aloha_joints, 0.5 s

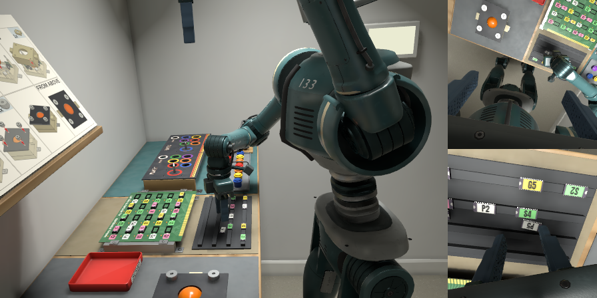R joints 27 44 -54 128 -132 102 53, 308 -171 921, 1 0 -100, -21 98 0, 43. L joints 157 4 -117 69 -23 103 -125, 353 0 1438, 0 0 -100, 0 -100 0, 110. Torso joints 506. Base. Camera 339 830 1482, -5 -94 -34, -100 7 -7
[2.732, 0.070, -2.041, 1.197, -0.405, 1.791, -2.175, 1.00, 0.477, 0.767, -0.940, 2.233, -2.299, 1.785, 0.921, 0.39, 0.506, 0.000, 0.000, 0.000]

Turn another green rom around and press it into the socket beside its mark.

[2.732, 0.070, -2.041, 1.196, -0.405, 1.792, -2.176, 1.00, 0.416, 0.761, -0.963, 2.260, -2.362, 1.771, 1.302, 0.39, 0.506, 0.000, 0.000, 0.000]
